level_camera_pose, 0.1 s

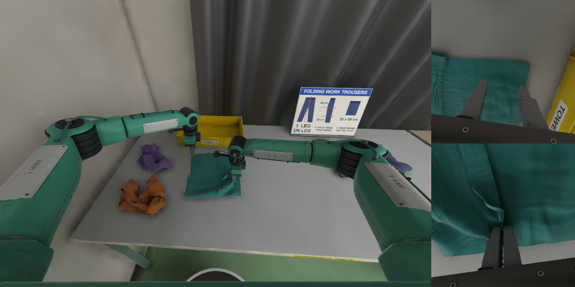R 92 616 431, 1 100 0, 5 0 100, 3. L -118 552 553, 1 100 0, 6 0 100, 42. Base. Head 0 42. Camera 634, 0 67 74, 100 0 0
R523654358501600500505500600003 L470638388501600500506500600042 B500500500 E500500

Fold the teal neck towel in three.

R523654358501600500505500600004
